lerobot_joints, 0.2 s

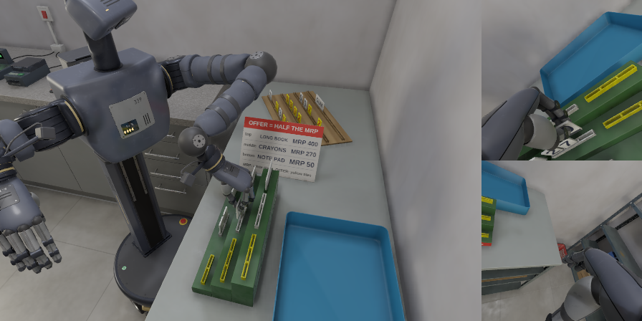R joints 115 94 -80 137 85 -93 52, 370 -360 1154, 0 0 -100, 98 -17 0, 96, tips 15 -12 123, 21 106 124, 4 106 125, -13 107 122, -28 104 102. L joints 105 15 -106 105 67 -94 119, 524 34 1026, 3 3 -100, -88 -48 -4, 0, tips 14 -39 124, 23 -53 125, 7 -54 125, -10 -43 55, -22 -41 51. Torso joints 712. Base. Camera 884 -344 1641, -51 55 -66, 74 67 -1
{"right_j1.pos": 114.6, "right_j2.pos": 93.6, "right_j3.pos": -79.6, "right_j4.pos": 137.3, "right_j5.pos": 84.9, "right_j6.pos": -92.6, "right_j7.pos": 51.7, "right_grip.pos": 100, "right_thumb_x.pos": 15.0, "right_thumb_y.pos": -12.0, "right_thumb_z.pos": 123.1, "right_index_x.pos": 21.1, "right_index_y.pos": 105.6, "right_index_z.pos": 124.2, "right_middle_x.pos": 4.0, "right_middle_y.pos": 106.3, "right_middle_z.pos": 125.3, "right_ring_x.pos": -12.5, "right_ring_y.pos": 106.7, "right_ring_z.pos": 121.6, "right_little_x.pos": -28.1, "right_little_y.pos": 104.4, "right_little_z.pos": 102.2, "left_j1.pos": 105.4, "left_j2.pos": 14.8, "left_j3.pos": -105.7, "left_j4.pos": 105.5, "left_j5.pos": 67.1, "left_j6.pos": -94.5, "left_j7.pos": 119.0, "left_grip.pos": 0, "left_thumb_x.pos": 14.4, "left_thumb_y.pos": -39.1, "left_thumb_z.pos": 124.3, "left_index_x.pos": 23.3, "left_index_y.pos": -52.8, "left_index_z.pos": 125.3, "left_middle_x.pos": 6.7, "left_middle_y.pos": -54.0, "left_middle_z.pos": 124.8, "left_ring_x.pos": -10.4, "left_ring_y.pos": -42.8, "left_ring_z.pos": 55.4, "left_little_x.pos": -22.2, "left_little_y.pos": -41.5, "left_little_z.pos": 50.5, "t1.pos": 712.0, "forward.pos": 0.0, "left.pos": 0.0, "turn_left.pos": 0.0}

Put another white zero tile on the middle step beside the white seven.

{"right_j1.pos": 114.5, "right_j2.pos": 93.9, "right_j3.pos": -79.7, "right_j4.pos": 137.4, "right_j5.pos": 84.8, "right_j6.pos": -92.3, "right_j7.pos": 51.7, "right_grip.pos": 100, "right_thumb_x.pos": 14.9, "right_thumb_y.pos": -12.0, "right_thumb_z.pos": 123.1, "right_index_x.pos": 21.1, "right_index_y.pos": 105.6, "right_index_z.pos": 124.2, "right_middle_x.pos": 3.9, "right_middle_y.pos": 106.3, "right_middle_z.pos": 125.3, "right_ring_x.pos": -12.6, "right_ring_y.pos": 106.7, "right_ring_z.pos": 121.6, "right_little_x.pos": -28.2, "right_little_y.pos": 104.3, "right_little_z.pos": 102.2, "left_j1.pos": 102.3, "left_j2.pos": 13.7, "left_j3.pos": -108.9, "left_j4.pos": 105.3, "left_j5.pos": 63.3, "left_j6.pos": -92.1, "left_j7.pos": 121.9, "left_grip.pos": 0, "left_thumb_x.pos": 15.5, "left_thumb_y.pos": -52.1, "left_thumb_z.pos": 119.9, "left_index_x.pos": 21.6, "left_index_y.pos": -45.3, "left_index_z.pos": 122.4, "left_middle_x.pos": 6.1, "left_middle_y.pos": -48.0, "left_middle_z.pos": 121.4, "left_ring_x.pos": -10.6, "left_ring_y.pos": -43.0, "left_ring_z.pos": 55.2, "left_little_x.pos": -21.8, "left_little_y.pos": -41.5, "left_little_z.pos": 50.4, "t1.pos": 713.1, "forward.pos": 0.0, "left.pos": 0.0, "turn_left.pos": 0.0}
